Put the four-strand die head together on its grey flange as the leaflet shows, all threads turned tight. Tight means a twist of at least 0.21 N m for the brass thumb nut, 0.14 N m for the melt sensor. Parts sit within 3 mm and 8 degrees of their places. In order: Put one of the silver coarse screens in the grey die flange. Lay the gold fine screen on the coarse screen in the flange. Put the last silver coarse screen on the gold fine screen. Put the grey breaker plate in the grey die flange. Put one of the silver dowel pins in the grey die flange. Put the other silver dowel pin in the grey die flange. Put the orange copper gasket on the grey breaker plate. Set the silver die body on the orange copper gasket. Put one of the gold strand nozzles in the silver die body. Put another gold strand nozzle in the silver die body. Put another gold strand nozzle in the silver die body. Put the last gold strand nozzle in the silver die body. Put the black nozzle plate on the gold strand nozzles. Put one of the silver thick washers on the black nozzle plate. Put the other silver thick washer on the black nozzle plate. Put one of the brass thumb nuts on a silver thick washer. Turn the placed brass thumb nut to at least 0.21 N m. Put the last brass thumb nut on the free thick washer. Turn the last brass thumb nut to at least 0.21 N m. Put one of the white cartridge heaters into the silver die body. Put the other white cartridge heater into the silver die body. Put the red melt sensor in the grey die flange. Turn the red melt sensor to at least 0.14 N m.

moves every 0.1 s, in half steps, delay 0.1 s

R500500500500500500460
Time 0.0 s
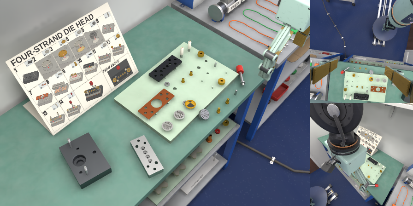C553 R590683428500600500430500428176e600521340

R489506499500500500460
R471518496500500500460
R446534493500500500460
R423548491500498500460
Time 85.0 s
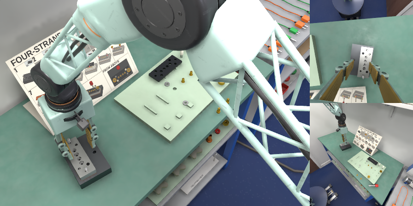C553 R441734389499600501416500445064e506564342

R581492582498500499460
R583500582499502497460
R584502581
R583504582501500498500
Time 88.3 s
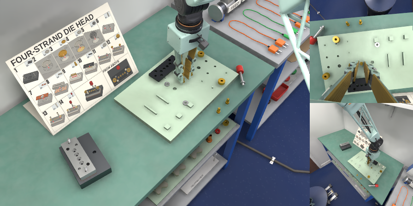C553 R526748473500600500416500445022e557579397

R500510500
hold
R500504500
hold
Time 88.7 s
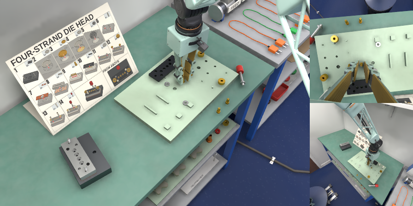C553 R526750473500600500416500445022e557580398

R500500500502500501478
hold
hold
hold
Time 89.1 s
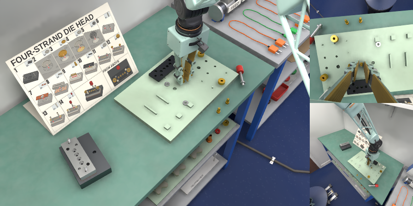C553 R526750473500600500416500445022e557580397

hold
hold
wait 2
R500482500
R497464497
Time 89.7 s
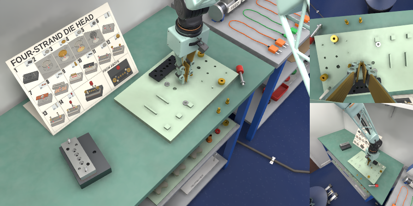C553 R526750473500600500416500445009e557580397

R484454486
R467462472498498499500
R443474452
R426484435499496497500
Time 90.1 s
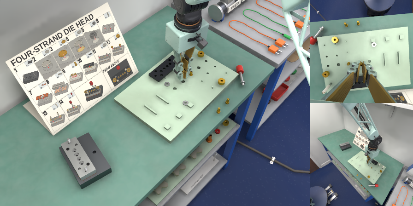C553 R523743470499600501416500445009e556574393

R415488426499494497500
R413488422500494500500
R414490423497496501500
R415490426497496503500
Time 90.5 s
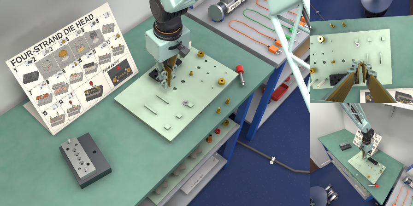C553 R506740455501600501418502442009e545569384

R415488426497496503500
R414490423497494501500
R414490423497494501500
R414490425497496501500
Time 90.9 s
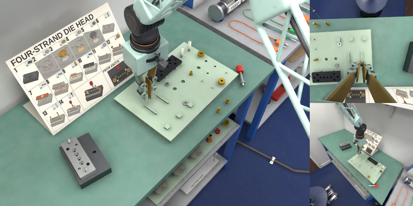C553 R489737440501600501420501440009e535566374

R414488425497496503500
R414490423497494503500
R414490423
R414490423499496502500
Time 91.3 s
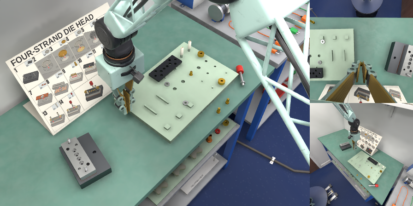C553 R471735424501600501422501437009e524564364

R414490425499496502500
R414490425499494502500
R415490426497494501500
R415490426
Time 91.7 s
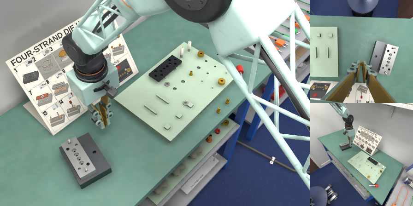C553 R453733409501600501424501435009e514564353

R422494431497496501500
R431500440498496504500
R449506457498496504500
R469514472
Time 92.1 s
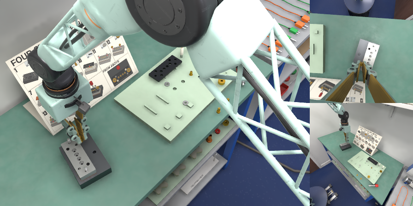C553 R437732394501600501426502432009e505566344

R486516487
R495514496
R498508499
hold
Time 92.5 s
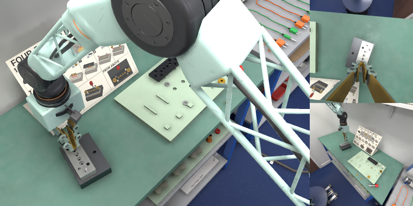C553 R433735390501600500427501432009e502568343

R500502500
hold
hold
hold
R500508500
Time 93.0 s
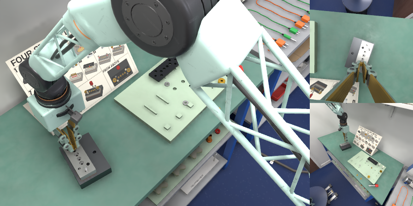C553 R433735390500600500427500432009e502568343

R500514500
R500516500
R500510500
R500508500
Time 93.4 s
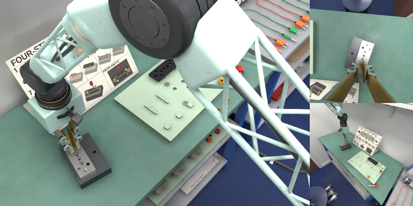C553 R433738390500600500427500432009e501569344

R500506500
R500504500
hold
hold
R500502500
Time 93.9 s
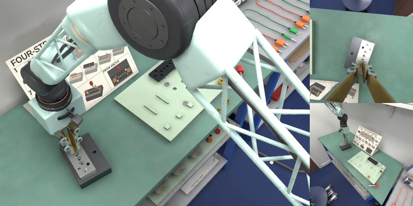C553 R433739391500600500427500432009e501570344

R500506500
R500508500
R500506500500500500510
R500502500500500500509
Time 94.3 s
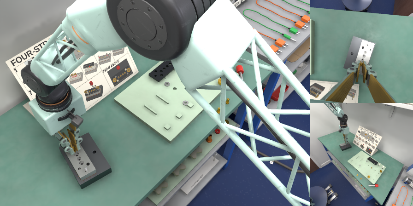C553 R433740391500600500427500432009e501571344

hold
hold
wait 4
R500482500
R502464501
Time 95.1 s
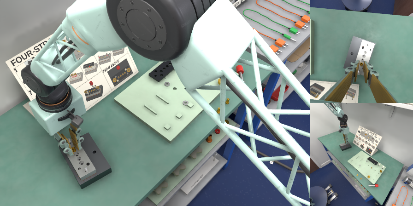C553 R433740391500600500427500432018e500571344

R514456504
R530468512
R560486523500502500500
R584498532500502500504
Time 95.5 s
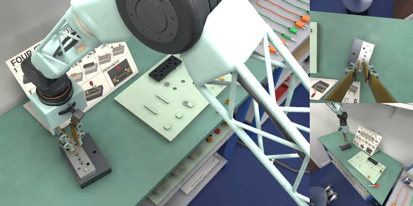C553 R435733391500600500427500432018e505566343

R601504538498502499500
R607506540498502499500
R607506540
R608504539501502498500
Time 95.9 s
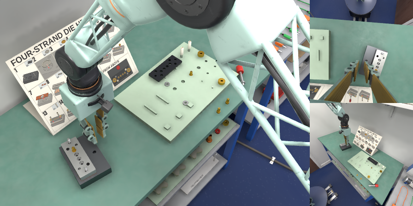C553 R455734399499600500426499433022e515560349

R608506539
R609508541500502496500
R607506540500504496500
R607506540
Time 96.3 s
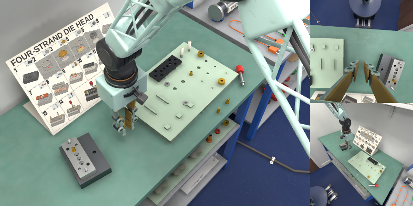C553 R477735407498600500425499434022e527556356

R609508541
R609508541500502496500
R607506540
R607506540502502496500
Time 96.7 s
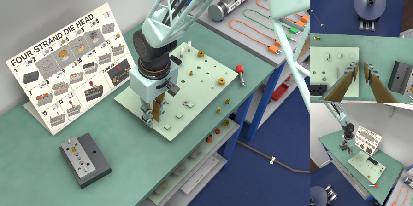C553 R499736415499600500424499435022e539553363

R609506541501502498500
R610508539501504498500
R609506541
R607508540502502496500
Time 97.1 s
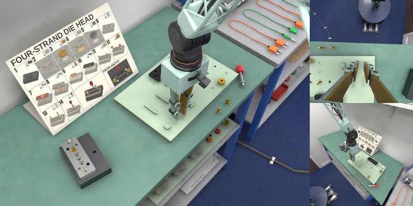C553 R521738424498600500423498436022e553552370

R607508540
R605508540500502496500
R597510538
R583512534502502496500
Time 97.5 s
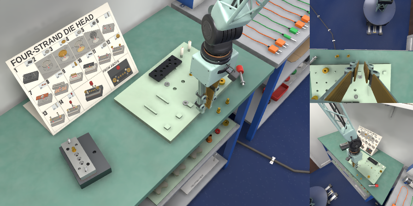C553 R543739432498600499422498437022e567552377

R560516523
R537518515
R518518508
R507514503
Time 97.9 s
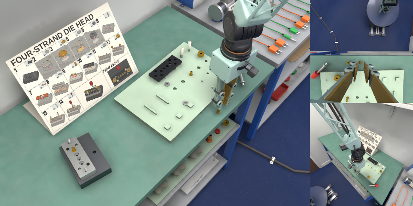C553 R557742437498600500422498438022e575554382

R500508500
R498506499
hold
hold
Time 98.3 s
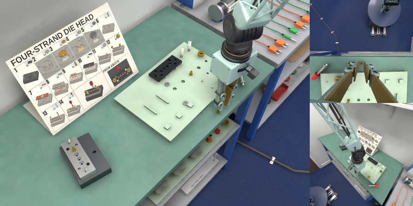C553 R558744437499600500422500438022e574556384

hold
R500514500
R500530500
R500536500
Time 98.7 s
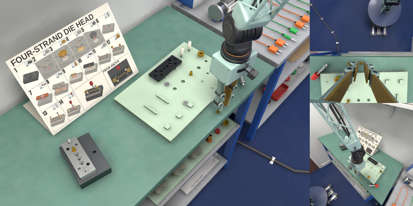C553 R558745437500600500422500438022e574556384

R500528500
R500518500
R500514500
R500508500
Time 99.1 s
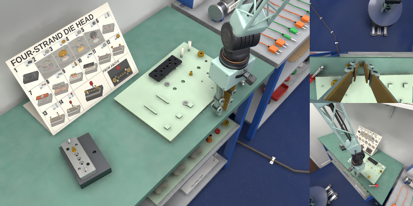C553 R558751437500600500422500438022e573561388

R500506500
hold
hold
R500500500500502500478
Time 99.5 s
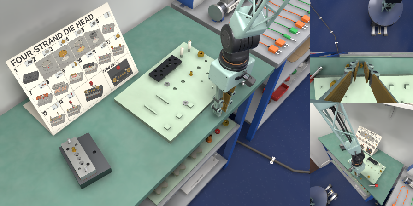C553 R558753437500600500422500438022e573562389

hold
hold
hold
hold
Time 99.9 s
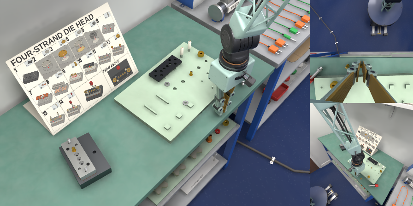C553 R558753437500600500421500439009e573562389

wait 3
R498480499
R489460495
R464450483
R434458472
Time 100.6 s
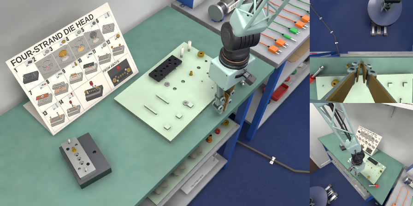C553 R557749437499600500421500439008e573559386

R409470463
R397478457
R393486455
R392486452
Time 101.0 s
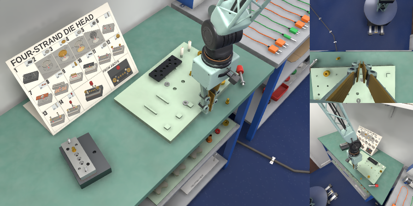C553 R540742430501600501421501439008e562554377

R392484452
R391484454
R392484457
R393486455
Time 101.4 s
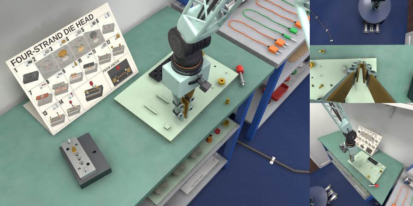C553 R518739420501600501421502439008e548552368

R391486454
R391486454
R391486454
R391486454
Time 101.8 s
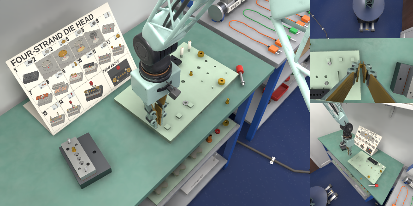C553 R496736411501600501421502439008e536553360

R391484454
R391484454
R391486454
R391486454
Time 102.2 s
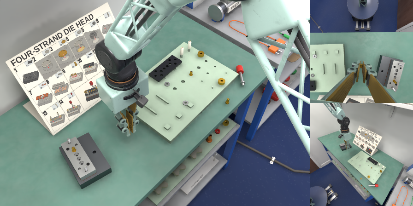C553 R474732402501600501421502439008e525554351

R391486454
R393488455
R400490458
R411494463
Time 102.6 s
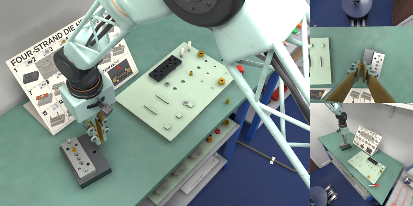C553 R452729392501600501421501439008e514557343

R433504473
R457512483
R479514493
R492512498
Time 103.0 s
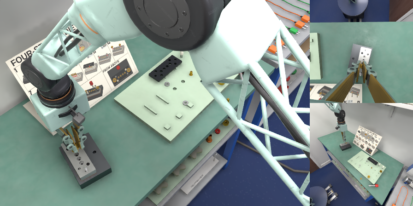C553 R437730386502600500421501439008e506562339

R497510501
R500506500
R500502500
hold
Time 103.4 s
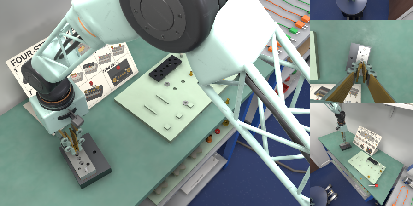C553 R436732386500600500421500439008e505563340

hold
R500516500
R501532498
R500536500
R500524500500498500500
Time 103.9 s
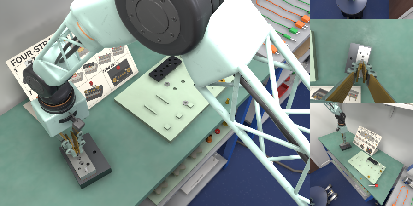C553 R436736386500600500421500439008e504565341

R500514500
R500512500
hold
hold
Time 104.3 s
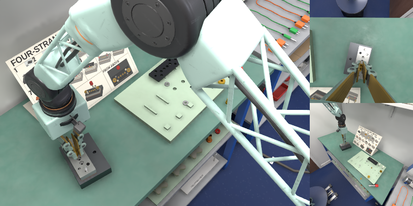C553 R436738386500600500422500438008e502567341

R500500500
R500496500
R499496502
R498498504
R498502504
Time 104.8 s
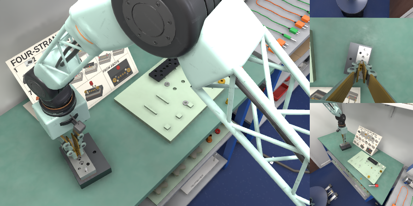C553 R436738386500600500422500438008e503567341

R499504502
R500506500
R500508500
hold
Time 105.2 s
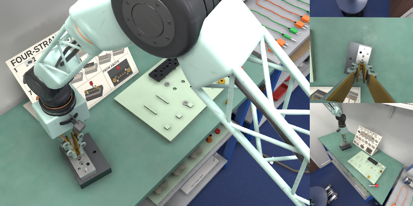C553 R436738386500600500422500438008e502567342

hold
R500504500
R501498498
R502498496
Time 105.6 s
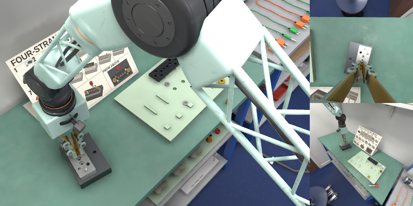C553 R436738386500600500422500438008e502567342

R503498495
R502502496
R501504498
R500506500
